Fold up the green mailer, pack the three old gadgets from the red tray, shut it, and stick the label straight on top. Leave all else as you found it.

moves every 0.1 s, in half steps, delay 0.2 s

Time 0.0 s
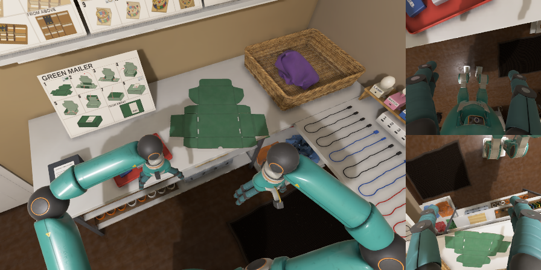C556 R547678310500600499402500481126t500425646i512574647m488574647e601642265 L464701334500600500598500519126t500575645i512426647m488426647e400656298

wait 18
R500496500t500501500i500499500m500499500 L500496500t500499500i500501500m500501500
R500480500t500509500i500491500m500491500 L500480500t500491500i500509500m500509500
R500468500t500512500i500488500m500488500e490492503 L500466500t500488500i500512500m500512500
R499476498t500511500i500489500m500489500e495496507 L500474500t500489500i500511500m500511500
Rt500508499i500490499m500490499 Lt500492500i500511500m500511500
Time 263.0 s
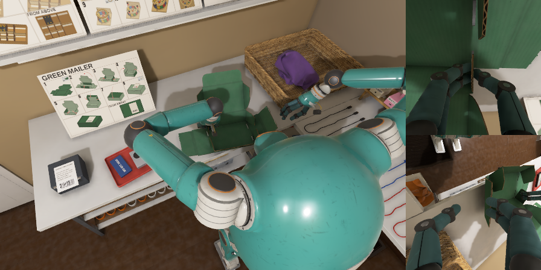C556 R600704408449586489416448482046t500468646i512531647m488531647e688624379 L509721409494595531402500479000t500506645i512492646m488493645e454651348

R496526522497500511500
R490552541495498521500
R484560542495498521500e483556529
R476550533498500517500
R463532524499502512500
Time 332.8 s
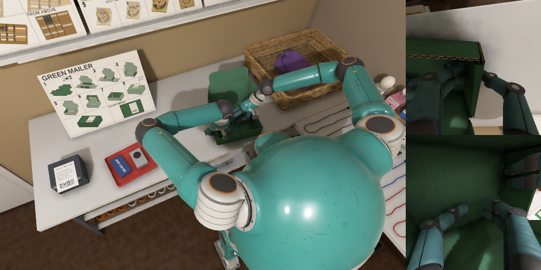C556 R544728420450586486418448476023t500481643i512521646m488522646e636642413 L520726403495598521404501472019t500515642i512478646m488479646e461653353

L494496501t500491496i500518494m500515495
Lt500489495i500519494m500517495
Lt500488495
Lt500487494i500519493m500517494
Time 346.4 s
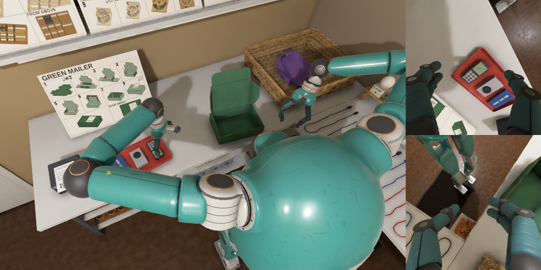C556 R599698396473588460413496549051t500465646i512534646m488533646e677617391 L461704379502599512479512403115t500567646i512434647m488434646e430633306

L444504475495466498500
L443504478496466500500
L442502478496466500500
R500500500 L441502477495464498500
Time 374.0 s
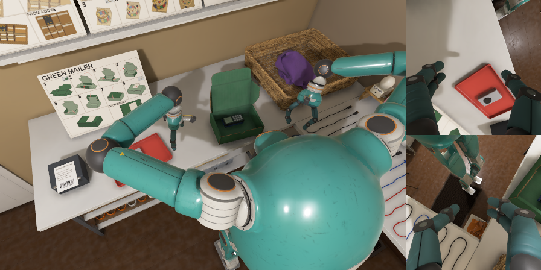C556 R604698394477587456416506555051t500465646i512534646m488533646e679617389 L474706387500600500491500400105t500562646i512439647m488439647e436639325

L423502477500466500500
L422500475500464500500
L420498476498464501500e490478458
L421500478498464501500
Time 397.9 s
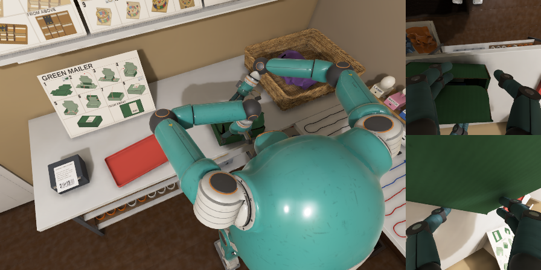C556 R538712425453580464456443431085t500450646i512554646m488552646e631648413 L537711386488598514405493468076t500547645i512454646m488454647e472651361

R502512486515492494500t500501500i500495502 L497496511
R503516487515492494500t500498500i500493502 L499496507503496501500m500500499
R503518487514492493500t500495500i500490502
R503518489512494494500t500494500i500488502 Lm500501500
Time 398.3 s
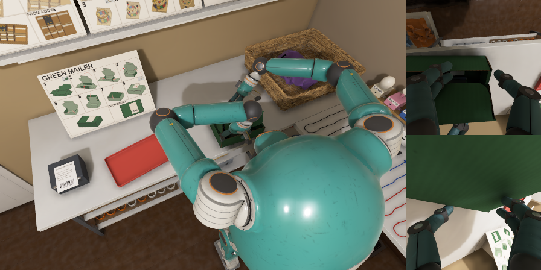C556 R538711424454582466457446428084t500454646i512558645m488552646e631646413 L536711388486597520406493468076t500547645i512454646m488453647e472651361

Ri500486502 Lm500501500
Rt500497500i500486502 Lm500502500
Rt500498499 L497496504
Ri500488501
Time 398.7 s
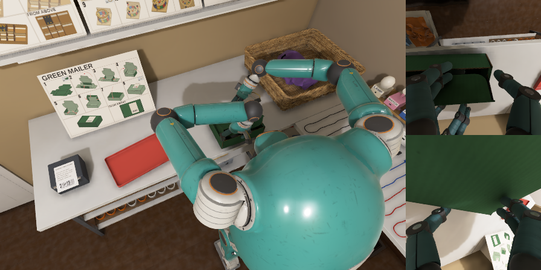C556 R538713423457585469458451424088t500448646i512555646m488552646e631646413 L536711389485597520406493467076t500547645i512454646m488453646e472651361

R503508501507498496500e496488502 L500498500m500502500
R504510498511496494500 L501498497
R503510496513496495500 L502496495m500502500
R502510495511496494500t500501501i500494500 L503496489
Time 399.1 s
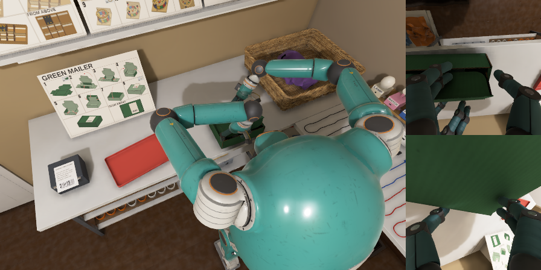C556 R538713423458586470458452423088t500447645i512551647m488552646e631644413 L536711388486597520406493466076t500547645i512454646m488453646e472651361

R502510495512496494500i500495500 L507494483e501494502
R500508496513496495500i500498500 L508492476e502492504
R500508496515496494500i500499500 L508486476m500499500
R501510493515498494500t500502500i500501500 L508480476500500500500
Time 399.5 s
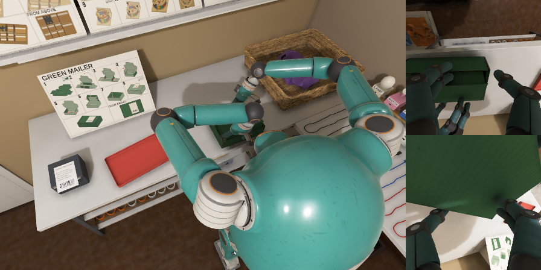C556 R539714422461589476459460418086t500446645i512546647m488552646e630642414 L537710386486597521406493466075t500547645i512454646m488455646e472650361

R499508494515498494500 L507470478
R499506494515498494500i500502500 L505468479e505472509
R498506496512500496500i500503500 L505476484e505464509
R499506498507500496500i500503500 L505486488e504472507
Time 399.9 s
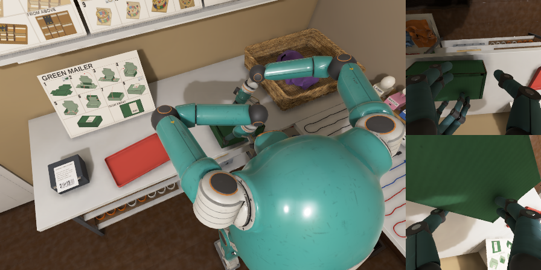C556 R539716422464592485459471413085t500447646i512547647m488552646e629640414 L539706381486597521406494466075t500547645i512454646m488454646e473648362

R499504498505500497500i500503500 Le502484504
Ri500503500 L499500498
Ri500503500
Ri500503500
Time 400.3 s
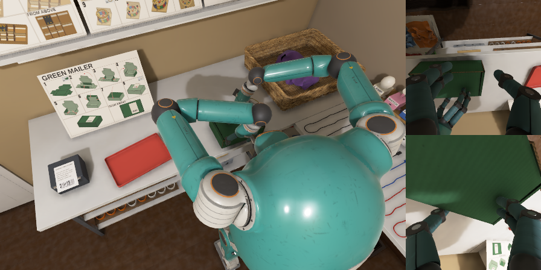C556 R539717421467594491459477412086t500447646i512550647m488552646e628638414 L540702378486597521406494466075t500547645i512454646m488454646e474643364

R498498501500500500500i500496500m500495500 L494498501t500495500i500505500m500505500
R495474507488494504500i500488500m500488500 L457490504502498499500t500487500i500513500m500512500
R491446514479490507500m500488500 L420484506503494496500m500512500
R500428513486496503500i500488500m500488500 L399488496507486492500t500488500i500512500m500512500
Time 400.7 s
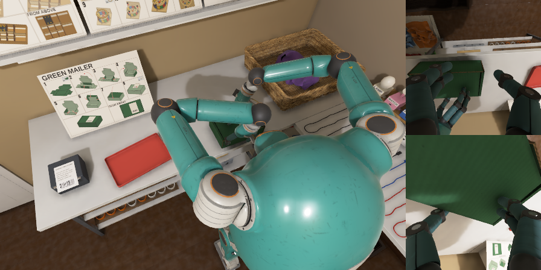C556 R539717421467594491459477412087t500447646i512552647m488551646e628638414 L539702378486597521406493466074t500546645i512455646m488455646e473642364

R514428509496506497500i500488500m500488500e516456501 L397494484511478490500t500489500i500512500m500512500
R533452508500518491500i500488500m500488500e524452499 L399498478512474489500t500493500i500507500m500508500
R546484506500526487500i500489500m500489500 L405500477512474489500t500494499i500505499m500505499
R539498507501520488500t500515500i500494499m500494499 L428500483510480493500t500498500i500502500m500502500
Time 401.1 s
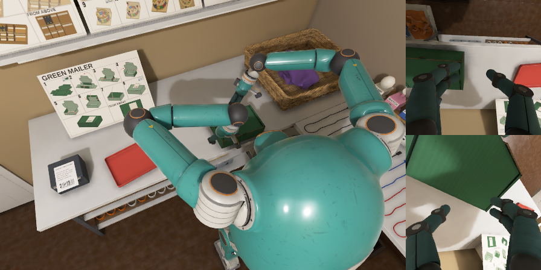C556 R539703424466592482461468413072t500448646i512537647m488536647e630633414 L519699377488596525410500456044t500531645i512470646m488469646e453640349

R525500505500512491500t500506500i500497500m500498500 L457500491506488495500t500495499i500504499m500504499
R520502503501510493500t500512500i500498500m500498500 L470500495503492496500t500487496i500511498m500511498
R519500502502510495500t500512500 L472500494504494498500t500500501i500500501m500500501
R517500502500508496500 L472500494504494498500t500493499i500506499m500506499
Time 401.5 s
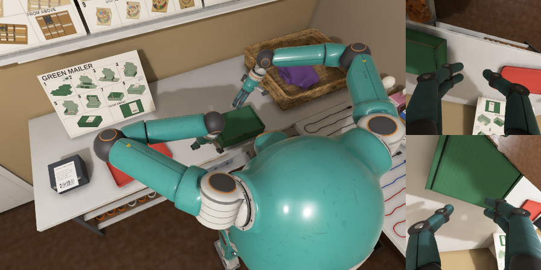C556 R547701425471595487446473420054t500456646i512527646m488527646e635628414 L504699373491595530418510444033t500525645i512475646m488475646e439638331

R517502502499508494500t500512499 L475500495504494495500t500505502i500497501m500497501e485542454
R517502502501508493500t500509498i500492499m500493499 L475500495504492495500i500498501e490602442
R517500502502510495500t500504500i500499500m500500501 L469502493504492495500m500497501e504636435
R520500503500510496500t500506499i500495499m500496499 L465500493504490495500t500503501e518634434
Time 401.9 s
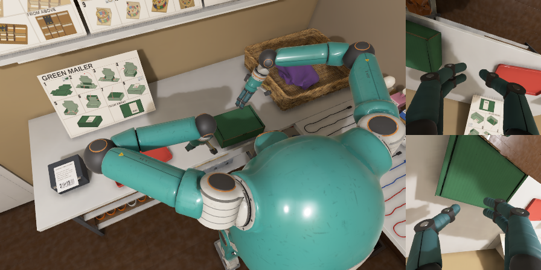C556 R551701426474596489440475424040t500468646i512526646m488525646e637627413 L498699372491594533421513440022t500519644i512480645m488480645e435640322

R520502503499510494500t500500501i500503501m500503501 L464500492505490497500e525614440
R520500503501510493500 L464500492505490497500e527586448
R520500503501510493500 L466502491504490498500e520558451
R522500504501512493500i500502500m500502500 L460502492505488497500e505522448
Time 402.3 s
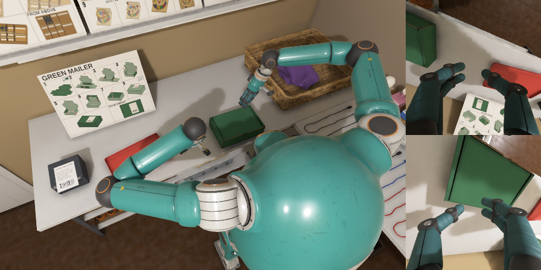C556 R556701426478597492432479429031t500475645i512523646m488523646e639625413 L489699370492593536426519435029t500524645i512477647m488477646e439671305

R537500506502520490500 L436500486508482494500e481484415
R553506506501526484500 L412502478511476490500e475468382
R558500508502530481500 L405502468517474489500e489468362
R558500508502530481500 L407506460519474488500e509478356
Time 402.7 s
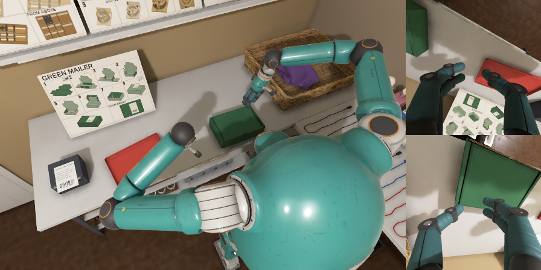C556 R562701427483598495425484436035t500473646i512525647m488525647e641623412 L480699368492592538433524430030t500524645i512477647m488477646e438673294

R558502508502530483500 L413508450519474488500e529490356
R552502509502528483500 L417508444519474488500e549504364
R531502504501516488500 L418510441520474490500e564516379
R510500502 L416510442520474490500e571522393
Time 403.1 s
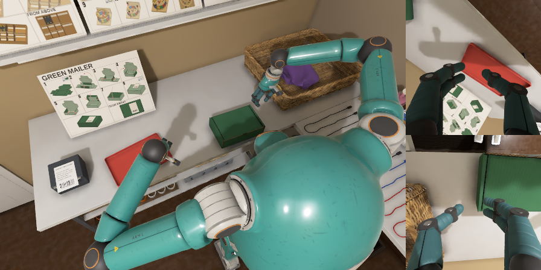C556 R575701430495600499411496455035t500473646i512526647m488526647e646620410 L460699360492587549450539422030t500524645i512477647m488477646e440668263

L415512440520472490500
L414510439520472490500
L415512440520472490500
L415508445520474490500
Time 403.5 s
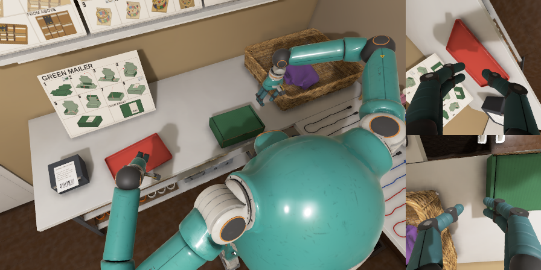C556 R579701430500600500408500462035t500473646i512526647m488526647e646618410 L441701347489580559470554422030t500524645i512477647m488477646e455672239

L412508451519474488500
L407506456517472489500e528520490
L409506459515472490500e518520500
L410504461515474490500e509516504
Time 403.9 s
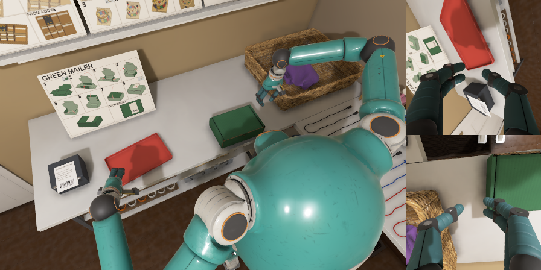C556 R579701430500600500408500462035t500473646i512526647m488526647e646619410 L422703334483571568490567427030t500524645i512477647m488477646e467674230

L407504460517472489500e504518512
L407504460517472489500
L406506458515472490500
L414504464514474493500
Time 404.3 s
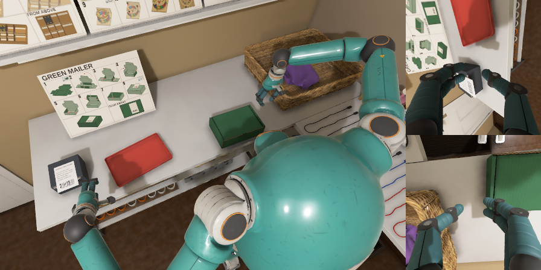C556 R579701430500600500408500462035t500473646i512526647m488526647e646618410 L401703325474564572511576436030t500524645i512477647m488477646e469678231

L449502479509484495500
L485500492
hold
hold
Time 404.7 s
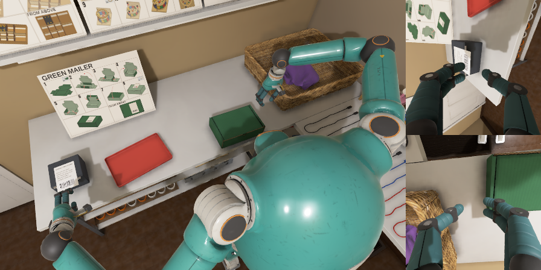C556 R579702430500600500408500462035t500473646i512526647m488526647e646619410 L384704318465559573526581447030t500524645i512477647m488477646e467681234

L475524517500498500500
L450546535500496500500
L445548551
L457538556498498501500
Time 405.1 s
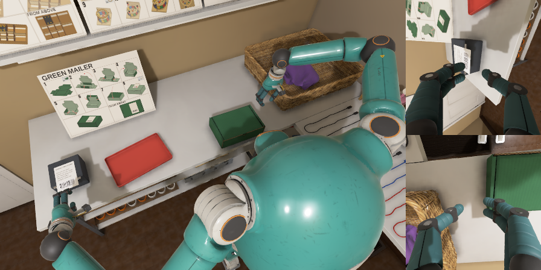C556 R579701430500600500408500461035t500473646i512526647m488526647e646619410 L382706319465559573526581448030t500524645i512477647m488477646e466681236

L476520537
L493508513
hold
hold
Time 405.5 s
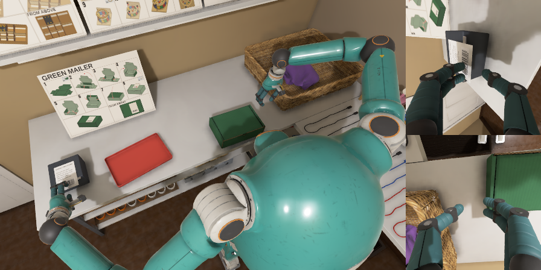C556 R579702430501600500408500462035t500473646i512526647m488526647e646619410 L373714329463559572527581448030t500524645i512477647m488477646e458684248

L503502514500502500500
L505502527500504500500
L502500521
L499500512
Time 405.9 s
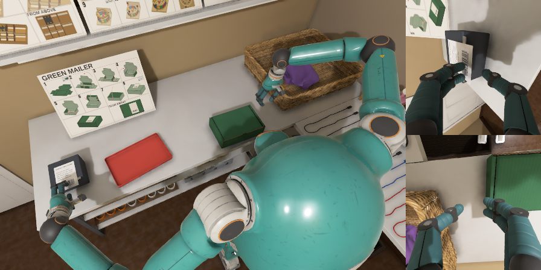C556 R579701430500600500408500461035t500473646i512526647m488526647e646619410 L373714330464559572527581447030t500524645i512477647m488477646e458684248

L498500505
L497500504
hold
hold
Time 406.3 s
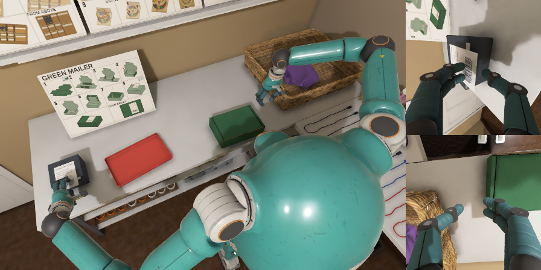C556 R579701430500600500408500462035t500473646i512526647m488526647e646619410 L373714333464559573526581447030t500524645i512477647m488477646e457684250

hold
L500500500500502500500t500495500i500505500m500504500
L499500503
Lt500495500i500505500m500504500
Lt500495500i500505500m500504500
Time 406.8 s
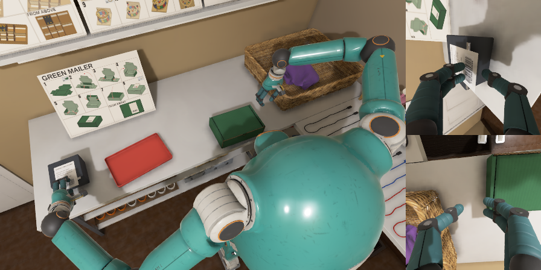C556 R579701430500600500408500462035t500473646i512526647m488526647e646619410 L373714333465559573526581447028t500523645i512478647m488478646e457684251

Lt500495500i500505500m500504500
Lt500495500i500505500m500504500
Lt500495500i500506500m500504500
L500500500t500495500i500500499m500504500
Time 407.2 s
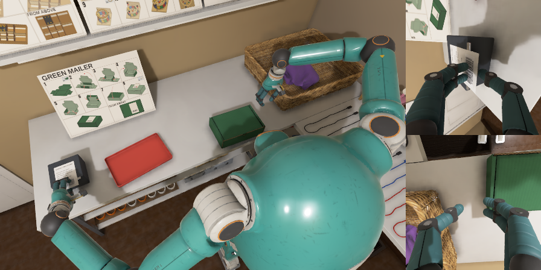C556 R579701430500600500408500462035t500473646i512526647m488526647e646619410 L373714334465559573526581447016t500517645i512484647m488483646e456684251

Lt500495500i500500499m500505500
Lt500495500m500502500
Lt500495500m500500499
Lt500497499i500502500m500504499
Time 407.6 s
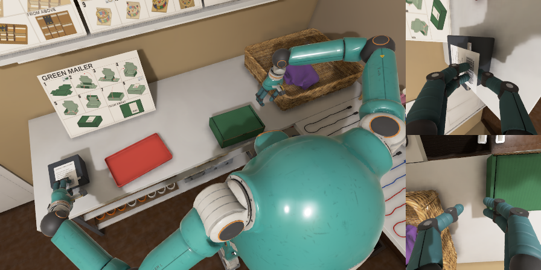C556 R579701430500600500408500462035t500473646i512526647m488526647e646619410 L373714334465559573526581447008t500511645i512485647m488486647e456684251

L501496497t500496498i500504499m500506498
L511466474t500496497i500505498m500507498
L522432450m500506498
L522412448t500496498i500504499m500505499
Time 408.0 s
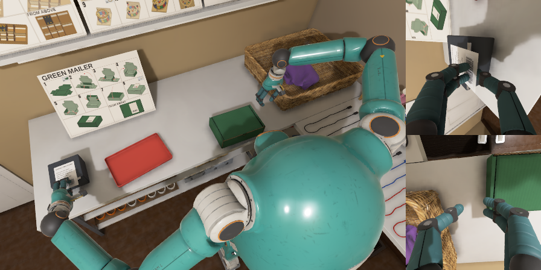C556 R579702430500600500408500462035t500473646i512526647m488526647e646619410 L373714334465559573525581447003t500507645i512486647m488486647e456684251

L522408459m500504499
L528414485t500497499i500503499
L540428513497500499500t500502503i500501502m500502502
L553454542495500498500i500501502
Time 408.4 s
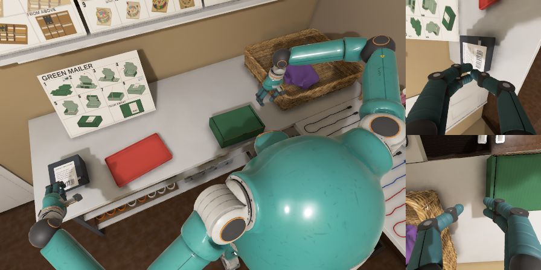C556 R579701430500600500408500461035t500473646i512526647m488526647e646619410 L378696324465559573525581447000t500503643i512491645m488492645e459677239

L564478566496502497500i500502502m500503501
L565492574496502497500i500504501
L555494564496500497500t500494497i500505498m500506497
L528498533497500499500t500489495i500508496m500510496
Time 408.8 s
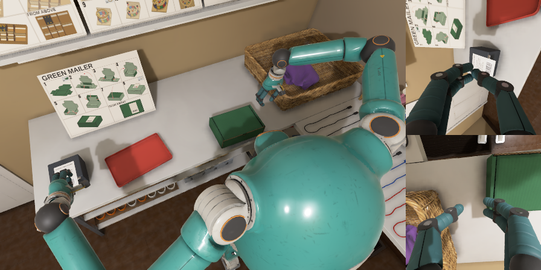C556 R579701430500600500408500462035t500473646i512526647m488526647e646619410 L389686332466561571526579445000t500505645i512492647m488494647e457672237

L508500507t500486492i500510494m500513494
Lt500489494i500508496m500510495
L500500500t500496498i500502499m500505498
L500500500t500500501i500499500m500501499
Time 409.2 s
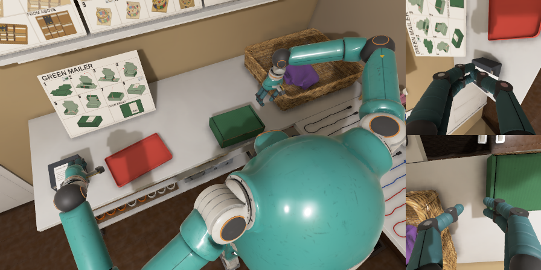C556 R579701430500600500408500462035t500473646i512526647m488526647e646619410 L397685340466563570527578443000t500502644i512496646m488497646e455672239

Lt500501500m500501500
L504500503
L506500508
R501500502 L523498527497502499500t500499499i500501500m500502499
L548494554496502497500
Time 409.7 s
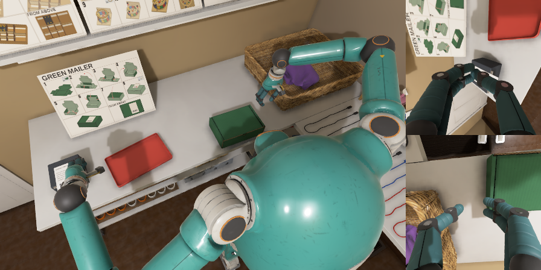C556 R579701430500600500408500461035t500473646i512526647m488526647e646619410 L397685340467563570527578443000t500504645i512494646m488496647e455672239

L565492572495500498500
L568492580495500498500
L569494577494500497500
L569494572
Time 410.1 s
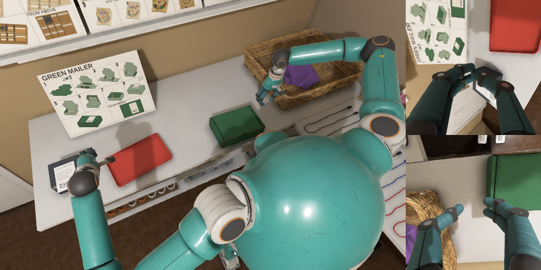C556 R579701431500600500408500462035t500473646i512526647m488526647e646619410 L406684351468565569527576441000t500504644i512495646m488496646e451671245

L573494566496502497500
L581496561
L587498559497500499500
L589498555
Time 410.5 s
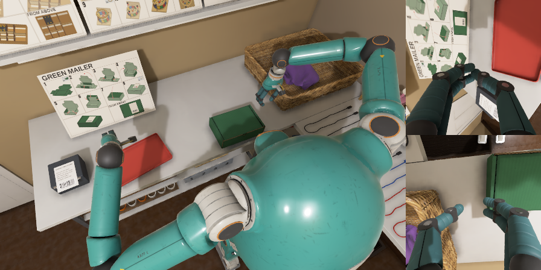C556 R579701431501600500408500462035t500473646i512526647m488526647e646619410 L422683367469568566528573438000t500504644i512495646m488496646e443669258

L588498553
L588500552499502498500
L588500552
L588498552497500499500
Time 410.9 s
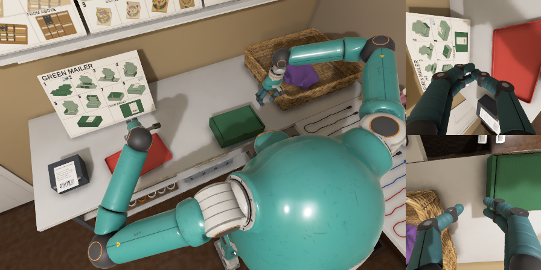C556 R579701431501600500408500462035t500473646i512526647m488526647e646619410 L441683379469569565529572437000t500504644i512495646m488496646e439671275

L591500550
L595502543500502500500
L598502537
L600502532503502501500
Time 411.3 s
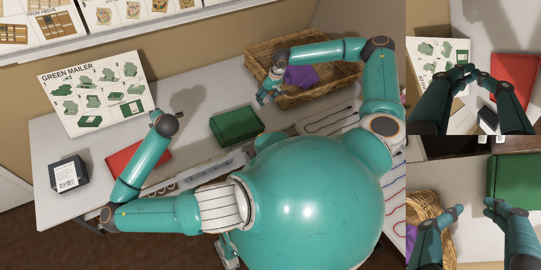C556 R579701431501600500408500462035t500473646i512526647m488526647e646619410 L460683391470570564529571436000t500504644i512495646m488496646e440676298

L600506527503502501500
L597506526503502501500
L597506526503502501500
L600506527503502501500
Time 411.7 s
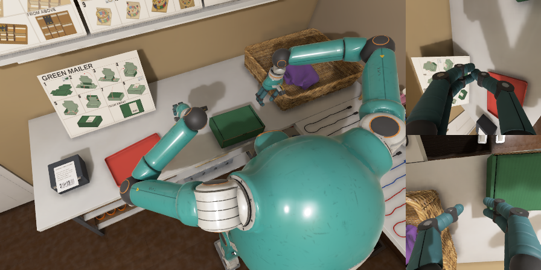C556 R579701431501600500408500462035t500473646i512526647m488526647e646619410 L482684398470569566528572437000t500504644i512495646m488496646e450681318

L601506524504502500500t500498500m500502499
L602508519505502502500e571506562
L602510515505502502500e553478567
L601512508508502503500t500498499e531434581
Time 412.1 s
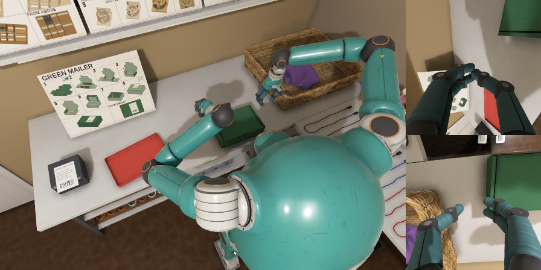C556 R579701431501600500408500462035t500473646i512526647m488526647e646619410 L503685405470567568527574438000t500504644i512495646m488496646e464685335

L598514506508502503500t500499499e529408586
L598514506505502502500e548410583
L599514508505502502500e570426574
L599516508505502502500e584448558
